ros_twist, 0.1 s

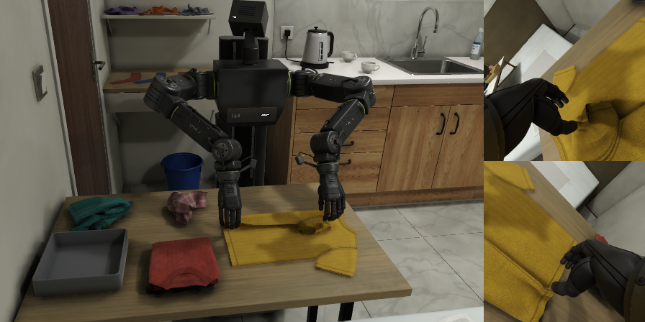R 624 -143 818, -21 0 -98, 98 0 -21, 35, tips 12 16 104, 17 63 105, 3 63 105, -10 64 102, -23 65 92. L 647 120 835, -12 -1 -99, -99 -2 12, 35, tips 12 -16 105, 18 -63 105, 3 -63 105, -10 -64 102, -23 -65 92. Base. Camera 1659 -307 1489, -89 16 -42, 16 99 2

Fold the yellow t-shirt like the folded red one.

right_twist: {linear: {x: 0.008, y: -0.007, z: 0.020}, angular: {x: -0.05, y: -0.10, z: 0.01}}
right_gripper: {position: 0.035}
right_thumb: {thumb_x: 0.000, thumb_y: 0.000, thumb_z: 0.000}
right_index: {index_x: 0.000, index_y: 0.000, index_z: 0.000}
right_middle: {middle_x: 0.000, middle_y: 0.000, middle_z: 0.000}
right_ring: {ring_x: 0.000, ring_y: 0.000, ring_z: 0.000}
right_little: {little_x: 0.000, little_y: 0.000, little_z: 0.000}
left_twist: {linear: {x: 0.007, y: -0.007, z: 0.024}, angular: {x: 0.00, y: 0.00, z: 0.00}}
left_gripper: {position: 0.035}
left_thumb: {thumb_x: 0.000, thumb_y: 0.000, thumb_z: 0.000}
left_index: {index_x: 0.000, index_y: 0.000, index_z: 0.000}
left_middle: {middle_x: 0.000, middle_y: 0.000, middle_z: 0.000}
left_ring: {ring_x: 0.000, ring_y: 0.000, ring_z: 0.000}
left_little: {little_x: 0.000, little_y: 0.000, little_z: 0.000}
cmd_vel: {linear: {x: 0.000, y: 0.000}, angular: {z: 0.00}}
